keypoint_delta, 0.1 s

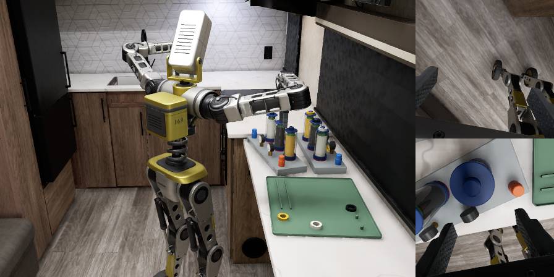R 336 637 1736, 0 100 1, 2 1 -100, 72. L -136 566 2191, 0 100 0, 68 0 -74, 110. Base. Camera 862, -1 38 93, 100 1 0

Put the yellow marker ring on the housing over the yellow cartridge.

R501506446502501499497499499 L500500500500500500500500500
